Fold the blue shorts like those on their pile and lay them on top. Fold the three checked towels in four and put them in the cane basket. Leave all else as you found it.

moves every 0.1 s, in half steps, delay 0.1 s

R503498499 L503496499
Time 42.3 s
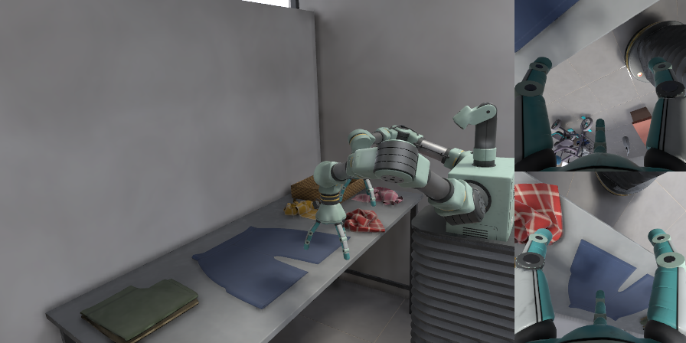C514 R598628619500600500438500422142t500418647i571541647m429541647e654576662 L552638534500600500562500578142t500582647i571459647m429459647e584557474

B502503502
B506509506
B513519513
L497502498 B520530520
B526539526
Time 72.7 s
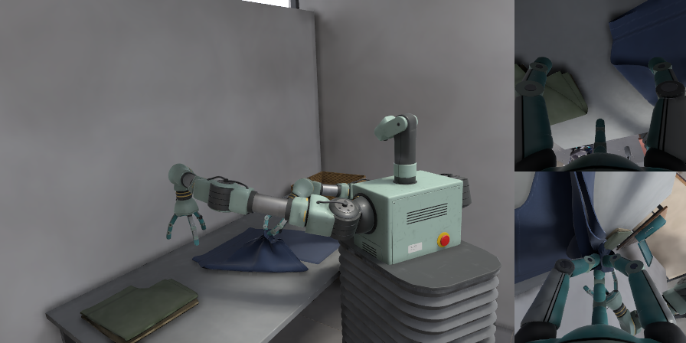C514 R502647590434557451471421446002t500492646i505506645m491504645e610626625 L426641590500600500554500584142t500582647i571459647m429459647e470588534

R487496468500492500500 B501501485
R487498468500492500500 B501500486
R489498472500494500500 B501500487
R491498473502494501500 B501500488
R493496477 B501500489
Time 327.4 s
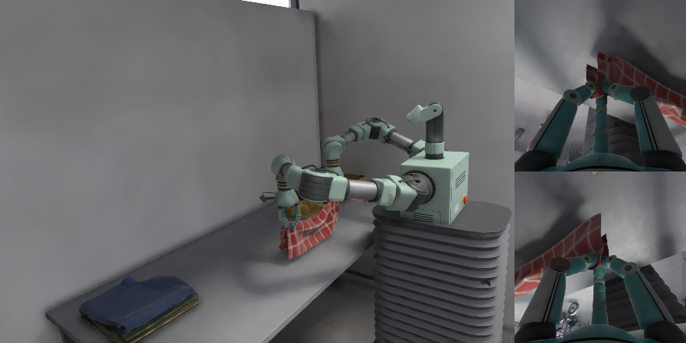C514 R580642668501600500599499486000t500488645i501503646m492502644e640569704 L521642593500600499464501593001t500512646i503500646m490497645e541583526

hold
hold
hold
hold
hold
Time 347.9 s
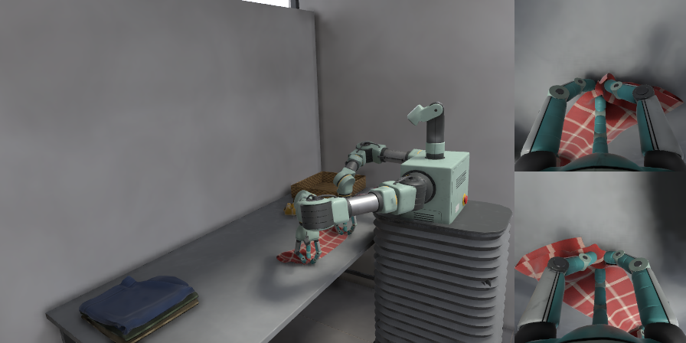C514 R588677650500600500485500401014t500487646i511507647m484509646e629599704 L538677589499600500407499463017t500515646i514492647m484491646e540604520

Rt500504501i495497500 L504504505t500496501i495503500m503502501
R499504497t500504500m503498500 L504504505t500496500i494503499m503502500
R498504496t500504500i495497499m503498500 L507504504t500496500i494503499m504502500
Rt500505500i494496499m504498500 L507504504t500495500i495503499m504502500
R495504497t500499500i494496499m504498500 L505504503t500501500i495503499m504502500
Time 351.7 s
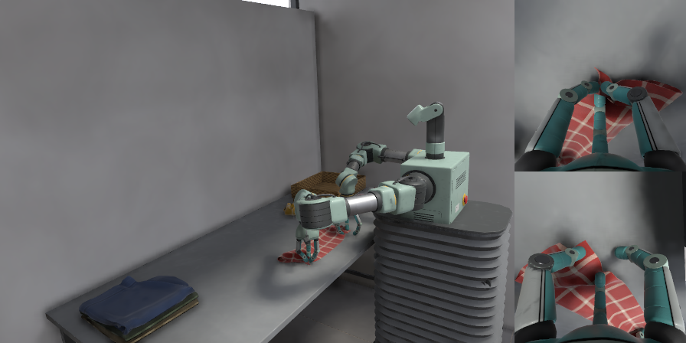C514 R592677650500600500485500401051t500466646i530517646m472516646e631599706 L539677591499600500407499463002t500510646i507496648m493495645e539604522

R510504504t500496501m494504501
R511502502t500496501i502500500
Ri502500501m496503502
Rm496503502
Rt500496501
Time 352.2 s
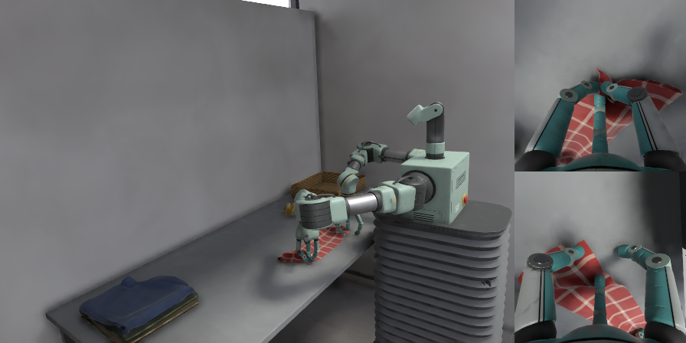C514 R593677651499600500485500401057t500464647i531518647m468518646e631599706 L539677591499600500407499463002t500510646i507496648m493495645e539604522

hold
Rm498503501
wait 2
R500504500499500497500
R497504498498500496500t500499501m499503501
R492504495495500492500
R487506490494500491500
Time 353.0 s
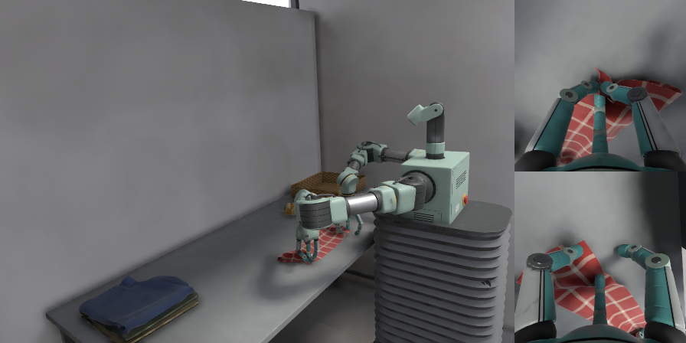C514 R592677651501600500485500401057t500463647i532518647m469518646e631599706 L539677591499600500407499463002t500510646i507496648m493495645e539604522

R484506488494498491500i499500499m498504501
R482506487494498491500
R486506489t500500499m497504502
R493506493496500495500
Rt500501500m495503502
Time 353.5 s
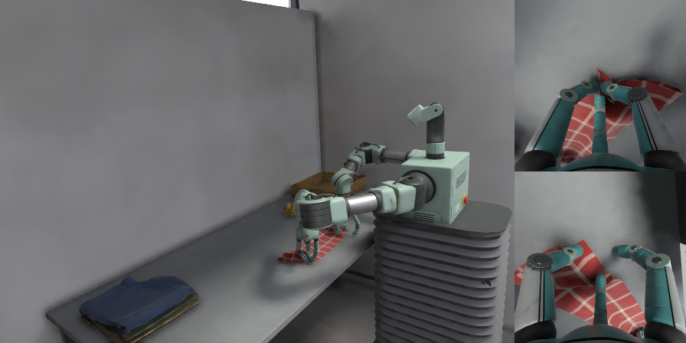C514 R589677649505600497485497401055t500463647i531518646m472518646e628600703 L539677591499600500407499463002t500510646i507496648m493495645e539604522

R501506498t500501500m494504502
Rm493504502
R501508498t500501500
Rt500501500m492504502
Rm491504502
Rt500501500
Rm491504502
Rm491504502
Rm491504502
Rt500508500m507495500
Rt500513503m509494502
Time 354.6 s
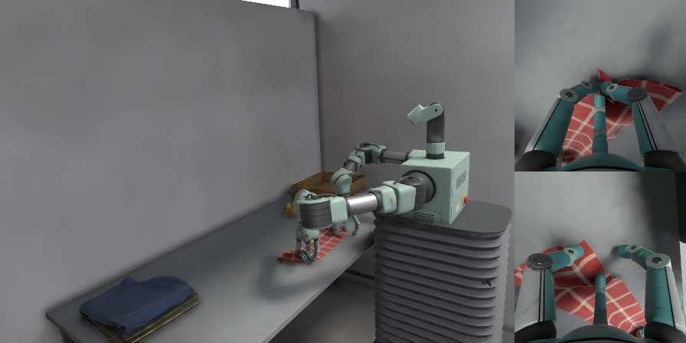C514 R589677648505600496485497401055t500464647i531518646m470518646e628600703 L539677591499600500407499463002t500510646i507496648m493495645e539604522

Rt500518500m513492500
Rt500520497m513492498
Rt500523494m515491496
Rt500519494m514491495
Rm513492495
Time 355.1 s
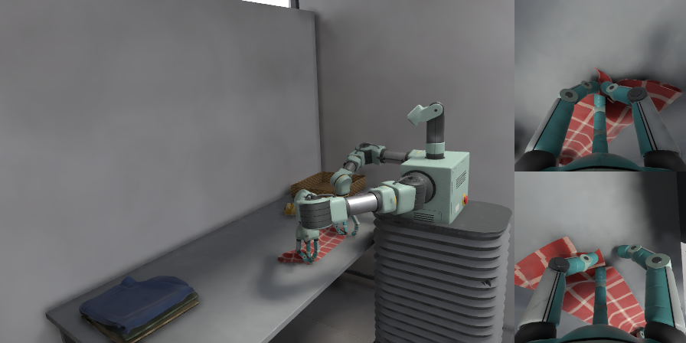C514 R589678648506600496485497401021t500494644i531518646m489507644e628600703 L539677591499600500407500463002t500510646i507496648m493495645e539604522

Rm512491494
Rm512491494
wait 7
R504502500
R504496500 L503498499
R504490500501500503500 L503492499
R502478504504500505500 L502480501
R500466504505498508500 L501470503498500499500
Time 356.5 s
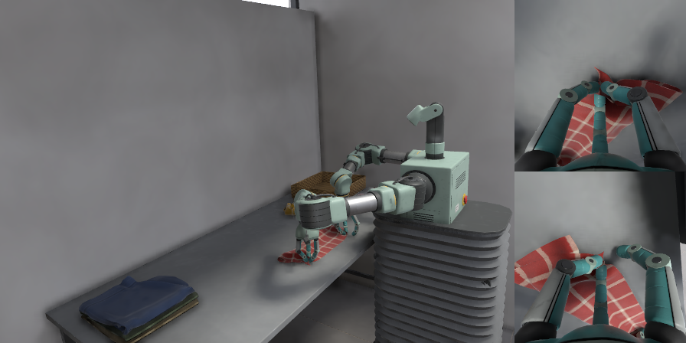C514 R589677648505600496485497401019t500495645i531518646m490508645e628600704 L539676591500600500407500463002t500510646i507496648m493495645e539604522

R499458506506498509500 L500462504
R496458507505498508500 L499460506
R492460509 L496460507
R489462510502500504500 L495462508
R487464513 L488464511
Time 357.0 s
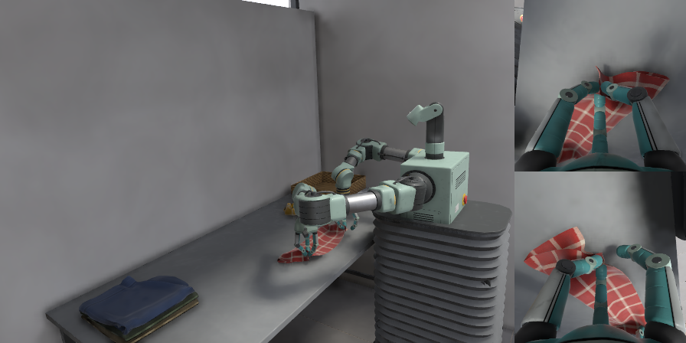C514 R587669650501600499486500401019t500495645i531518646m491508645e630593704 L538669592500600499407500463002t500510646i507496648m493495645e539601523

R484466514 L487466513
R482466517 L483468515
R479468518 L482468517
R482474517 L483474515
R486480515 L487480513
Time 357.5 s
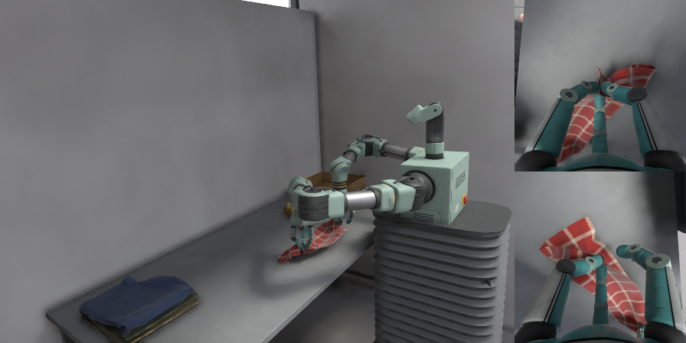C514 R583663653500600500486500401019t500495645i531518646m491508645e630589703 L534663595500600499407500463002t500510646i507496648m493495645e538598525

L493486507
hold
hold
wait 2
R499492502 L501494503
R495488504 L497488505500502500500
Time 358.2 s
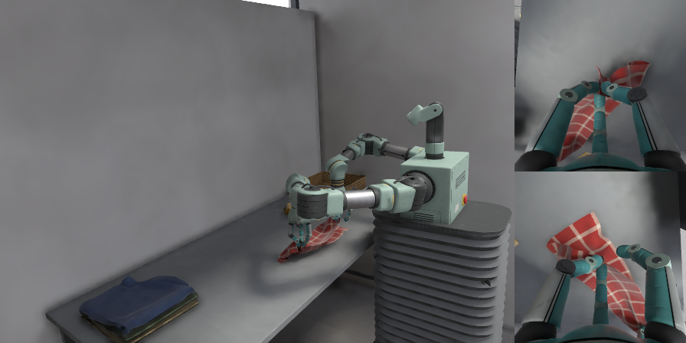C514 R582662654500600500486500401019t500495645i531518646m491508645e630588703 L533662596500600499407500463002t500510646i507496648m493495645e538597526

R490480508500498500500 L492480509
R487474513 L487472513500504500500
R482468517500496500500 L482466517500504500500
R477462521500496500500 L477460521500506500500
R472460522500496500500 L473458524
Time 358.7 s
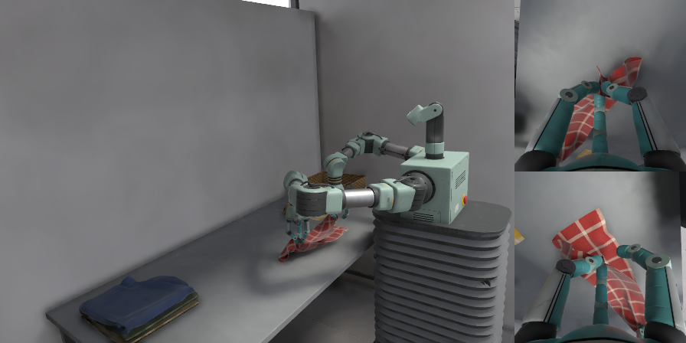C514 R579658657500600500487500401019t500495645i531518646m491508645e631585703 L530658598500600500406500465002t500510646i507496648m493495645e538595529

R470460526500496500500 L471460524500506500500
R470464526500494500500 L470462526
R469466528 L470466526502506501500
R467470526501494503500 L469470528502506501500
R466474528501494503500 L469474528502506501500
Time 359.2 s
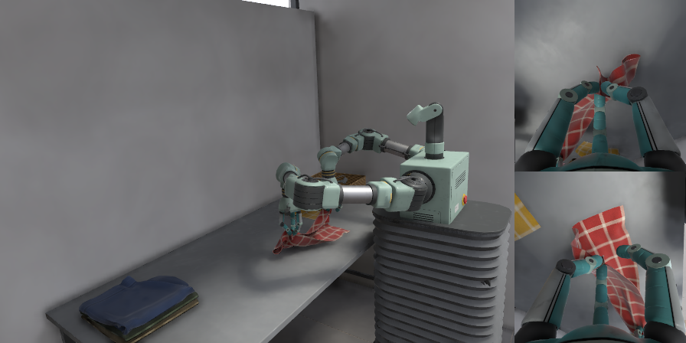C514 R572651662501600500491500400019t500495645i531518646m491508645e630581701 L524651603501600500405501469002t500510646i507496648m493495645e537591534

R468478529502494501500 L468476529499506502500
R466480531500494500500 L468478529499506502500
R464480532500494500500 L465480530499508502500
R463480533500492500500 L464482532500508500500
R463482533 L464482532502508501500
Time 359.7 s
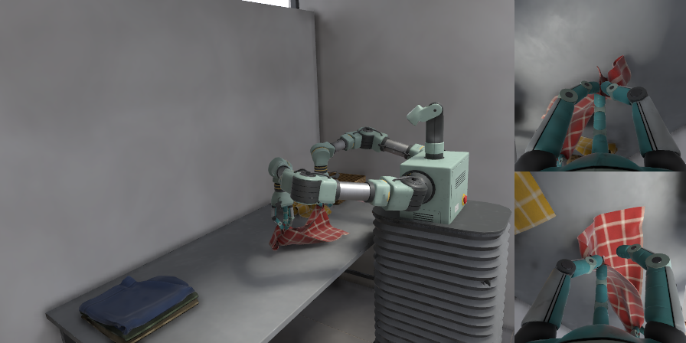C514 R565647668500600500495500400019t500495645i531518646m491508645e628580697 L516647609500600500404500473002t500510646i507496648m493495645e536588542

R463484533502492501500 L463484533502506501500
R461486532501492503500 L461484532501506503500
R461488532 L461488532499506502500
R465490530499494502500 L465490530499506502500
R471494527 L470492529500506500500
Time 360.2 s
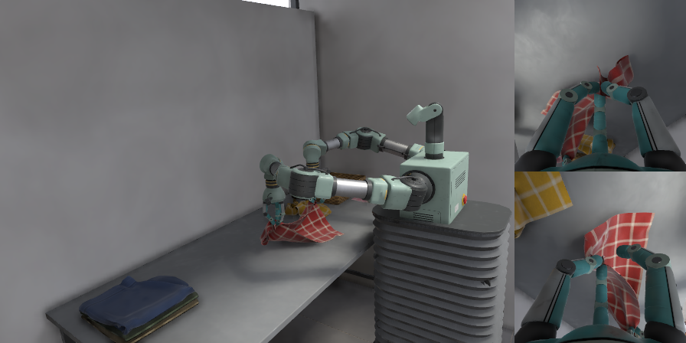C514 R556644674500600500500500400019t500495645i531518646m491508645e624580693 L508644616500600500403500477002t500510646i507496648m493495645e535587551

R477494521500496500500 L477494521
R483496515 L483496515502504501500
R492496509502498501500 L492496509
hold
hold
